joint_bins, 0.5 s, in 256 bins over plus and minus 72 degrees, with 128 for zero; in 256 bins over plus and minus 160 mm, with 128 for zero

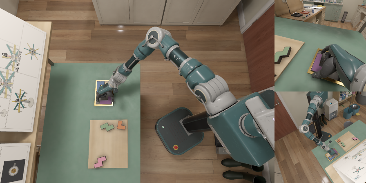R joints 7 78 -51 82 36 3 90, 459 -462 25, 27 46 -84, 86 -51 -1, 56, tips 15 -1 125, 15 96 125, 6 43 73, -10 41 63, -22 40 56. Torso joints 856. Base. Camera 400 -165 1172, -13 -21 -97, -86 50 0

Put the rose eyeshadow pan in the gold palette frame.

135 137 123 139 130 123 131 123 128 132 128 128 121 128 128 128 128 128 128 130 129 127 130 128 128 128 128
